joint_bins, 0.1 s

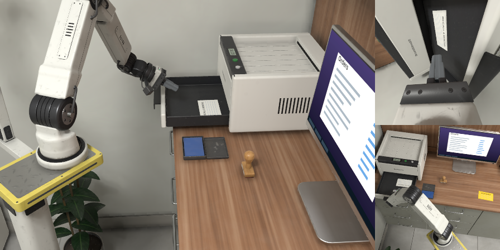R joints -22 36 114 90 -52 -128, 598 38 117, 59 -61 -54, -38 38 -84, 0. Camera -328 -849 811, 62 55 -55, 66 -75 0

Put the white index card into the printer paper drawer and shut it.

115 133 126 133 115 135 2
